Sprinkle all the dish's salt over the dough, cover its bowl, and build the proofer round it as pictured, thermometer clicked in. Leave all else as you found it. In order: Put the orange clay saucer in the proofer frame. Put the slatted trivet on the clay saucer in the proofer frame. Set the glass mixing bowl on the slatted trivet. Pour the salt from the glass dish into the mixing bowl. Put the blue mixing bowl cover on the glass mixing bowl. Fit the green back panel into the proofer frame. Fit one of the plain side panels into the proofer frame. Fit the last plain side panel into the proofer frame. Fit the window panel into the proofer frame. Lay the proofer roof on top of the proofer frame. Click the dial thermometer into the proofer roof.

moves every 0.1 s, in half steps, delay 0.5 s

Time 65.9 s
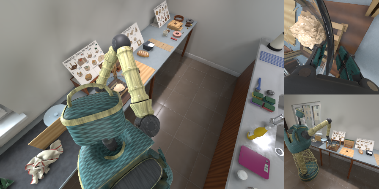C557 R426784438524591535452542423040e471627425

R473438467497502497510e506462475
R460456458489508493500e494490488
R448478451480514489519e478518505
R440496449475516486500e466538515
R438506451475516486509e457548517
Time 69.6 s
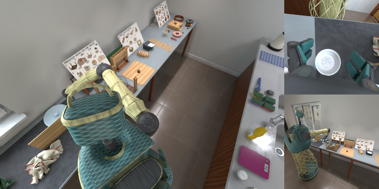C557 R360792380545565438419500441104e432687421

hold
hold
R500500498500500500475
hold
R500500500
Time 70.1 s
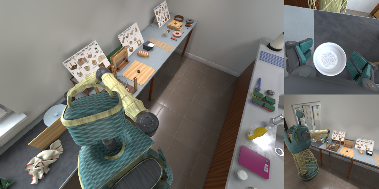C557 R360802380546564438419500441107e431694420

hold
hold
R500498500500500500494
hold
hold
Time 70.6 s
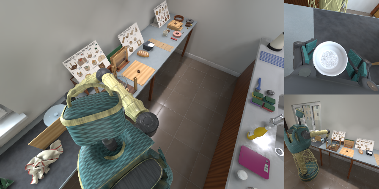C557 R360803380545564438419500441086e431694420

hold
R500476500
R503452503500498500500
R515434514500490502500
R531432524500480500500e518450512
R543434537500470500500
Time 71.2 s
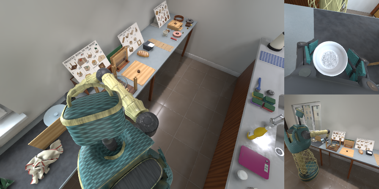C557 R360803380545564438419500441086e431694420

R551438545500464498500
R556442550500466498500
R560446551500466498500e528452513
R557452548499464498500
R549458544499462498500
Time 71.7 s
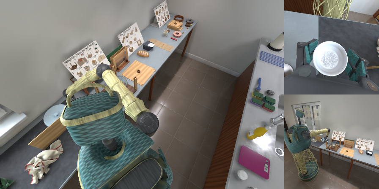C557 R365789384551565443426499433086e435681423

R547460544500462498500
R551458547500462498500e524452503
R555456548500462498500e529454507
R555456548500462500500e533454508
R552456549500462500500e532448503
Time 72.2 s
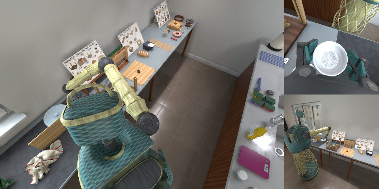C557 R380775397566565462451499413086e441667425

R553456547500462498500
R556452550500462498500e526420485
R559452555502462500500e532418485
R561460555502462500500e546436496
R563474556500462498500e552454504
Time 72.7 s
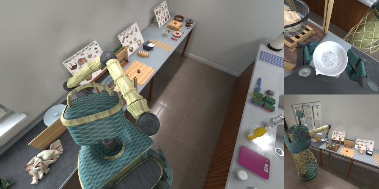C557 R393763409575565487484499401086e449654426

R558486552500462498500e548464505
R551492547500462500500e546470506
R549496544500462500500e546474506
R551500547500462500500e550478507
R552502549500462500500e554478508
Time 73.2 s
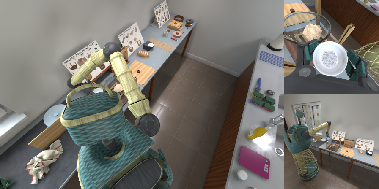C557 R409752423575565514518500402086e460637425

R553504547500462500500e555480509
R549508544500462500500e555482509
R543510537500466502500e555488509
R526508522491478512500e569494514
R510508510479492520500e587506522
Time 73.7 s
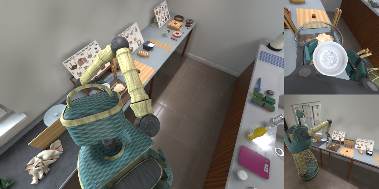C557 R423751437565565539551500414086e473630427

R505508505474498525500
R503508503473500527500
R502506500473500527500
R502506499471500526500e600528519
R502508500471500526500
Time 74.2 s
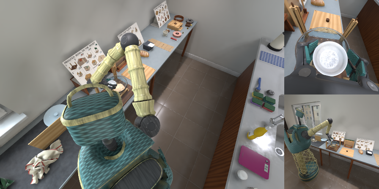C557 R434753446549570552573500431086e491627431

R502510500473502527500
R500508500473502527500
R500506498476500523500e580540508
R498504500481500518500
R498504500487500511500
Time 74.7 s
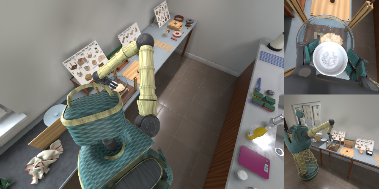C557 R434755446530590531573500431086e516633436

hold
hold
hold
hold
R500500500500500502500
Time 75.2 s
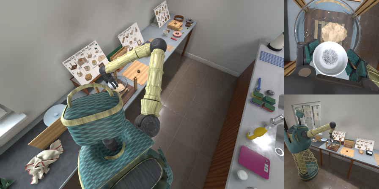C557 R434757447511599512572500431086e533641437

R500500500
R502502500497500503500
R502504500492500508500
R505510503484500515500
R509516506479500520500e563552504
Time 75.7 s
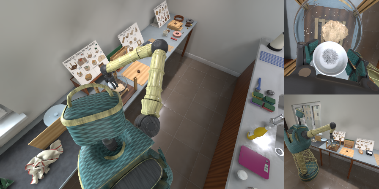C557 R434758446510599510573500431086e534642437

R510518509474500525500
R510516510473500527500
R510512510474500525500
R508508508476500523500
R506504508481500520500
